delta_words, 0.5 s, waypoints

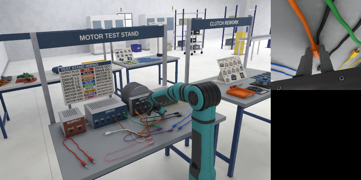R 189 713 1325, 41 85 32, -61 0 79, 15. Base. Camera 735, -2 33 94, 100 5 0

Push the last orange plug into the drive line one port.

R left 50 up 70 near 20 tipnear 1 ccw 14 close 15 B500500500
